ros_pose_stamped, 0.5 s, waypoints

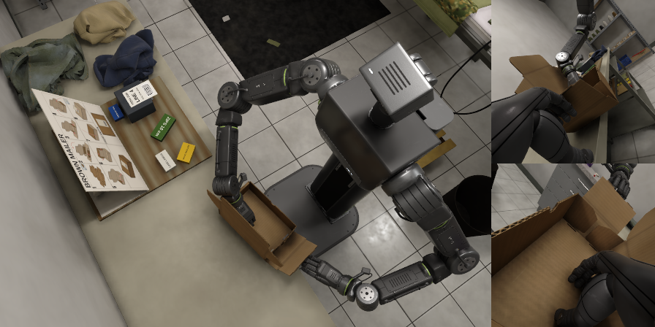R 399 -54 836, 2 -2 -100, -17 98 -2, 40, tips 13 13 104, 17 65 106, 3 66 105, -11 66 102, -24 68 91. L 300 220 897, 20 -44 -88, -36 80 -48, 49, tips 12 -8 104, 17 -70 105, 3 -70 105, -11 -71 102, -23 -73 92. Base. Camera 596 178 2189, -21 -28 -94, -85 53 3
right_pose: {position: {x: 0.3991, y: -0.0536, z: 0.8359}, orientation: {x: -0.087, y: 0.996, z: -0.012, w: 0.007}}
right_gripper: {position: 0.0399}
right_thumb: {thumb_x: 0.0127, thumb_y: 0.0130, thumb_z: 0.1040}
right_index: {index_x: 0.0174, index_y: 0.0654, index_z: 0.1056}
right_middle: {middle_x: 0.0033, middle_y: 0.0656, middle_z: 0.1055}
right_ring: {ring_x: -0.0106, ring_y: 0.0661, ring_z: 0.1019}
right_little: {little_x: -0.0235, little_y: 0.0677, little_z: 0.0915}
left_pose: {position: {x: 0.2995, y: 0.2196, z: 0.8966}, orientation: {x: -0.203, y: 0.947, z: -0.245, w: 0.052}}
left_gripper: {position: 0.0493}
left_thumb: {thumb_x: 0.0125, thumb_y: -0.0085, thumb_z: 0.1041}
left_index: {index_x: 0.0174, index_y: -0.0703, index_z: 0.1053}
left_middle: {middle_x: 0.0030, middle_y: -0.0703, middle_z: 0.1052}
left_ring: {ring_x: -0.0108, ring_y: -0.0711, ring_z: 0.1024}
left_little: {little_x: -0.0234, little_y: -0.0730, little_z: 0.0916}
base: {forward: 0.0000, left: 0.0000, turn_left: 0.000}

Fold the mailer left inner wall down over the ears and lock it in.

right_pose: {position: {x: 0.3995, y: -0.0579, z: 0.8239}, orientation: {x: -0.087, y: 0.996, z: -0.027, w: 0.007}}
right_gripper: {position: 0.0407}
right_thumb: {thumb_x: 0.0127, thumb_y: 0.0129, thumb_z: 0.1040}
right_index: {index_x: 0.0166, index_y: 0.0664, index_z: 0.1057}
right_middle: {middle_x: 0.0039, middle_y: 0.0659, middle_z: 0.1051}
right_ring: {ring_x: -0.0105, ring_y: 0.0664, ring_z: 0.1019}
right_little: {little_x: -0.0235, little_y: 0.0679, little_z: 0.0914}
left_pose: {position: {x: 0.3144, y: 0.1521, z: 0.9335}, orientation: {x: -0.157, y: 0.949, z: -0.269, w: 0.044}}
left_gripper: {position: 0.0550}
left_thumb: {thumb_x: 0.0125, thumb_y: -0.0065, thumb_z: 0.1041}
left_index: {index_x: 0.0174, index_y: -0.0734, index_z: 0.1053}
left_middle: {middle_x: 0.0030, middle_y: -0.0732, middle_z: 0.1051}
left_ring: {ring_x: -0.0109, ring_y: -0.0731, ring_z: 0.1024}
left_little: {little_x: -0.0234, little_y: -0.0740, little_z: 0.0916}
base: {forward: 0.0000, left: -0.0001, turn_left: 0.000}
